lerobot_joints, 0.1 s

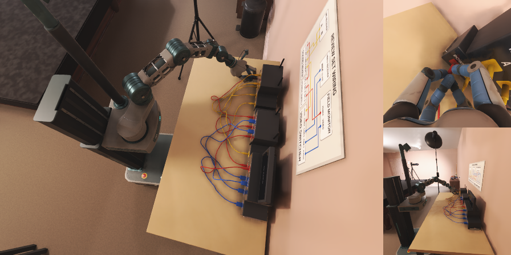R joints -76 35 67 61 33 13 116, 689 431 31, 72 -8 -68, -9 -100 2, 2, tips 0 -11 159, 27 0 158, 0 9 157, 9 0 142. Torso joints 574. Base. Camera 506 -336 1064, -13 36 -92, 99 11 -10
{"j1.pos": -75.9, "j2.pos": 35.2, "j3.pos": 67.5, "j4.pos": 61.0, "j5.pos": 33.3, "j6.pos": 13.2, "j7.pos": 116.5, "grip.pos": 1, "thumb_x.pos": 0.0, "thumb_y.pos": -11.4, "thumb_z.pos": 159.0, "index_x.pos": 27.4, "index_y.pos": 0.0, "index_z.pos": 157.7, "middle_x.pos": 0.0, "middle_y.pos": 9.3, "middle_z.pos": 156.9, "ring_x.pos": 8.8, "ring_y.pos": 0.0, "ring_z.pos": 141.8, "t1.pos": 573.8, "forward.pos": 0.0, "left.pos": 0.0, "turn_left.pos": 0.0}

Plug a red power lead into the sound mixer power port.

{"j1.pos": -74.7, "j2.pos": 34.4, "j3.pos": 68.3, "j4.pos": 59.6, "j5.pos": 33.1, "j6.pos": 13.5, "j7.pos": 116.0, "grip.pos": 0, "thumb_x.pos": 0.0, "thumb_y.pos": -3.4, "thumb_z.pos": 154.9, "index_x.pos": 27.9, "index_y.pos": 0.0, "index_z.pos": 158.5, "middle_x.pos": 0.0, "middle_y.pos": -5.2, "middle_z.pos": 148.4, "ring_x.pos": 7.5, "ring_y.pos": 0.0, "ring_z.pos": 143.5, "t1.pos": 573.8, "forward.pos": -0.1, "left.pos": 0.0, "turn_left.pos": 0.0}
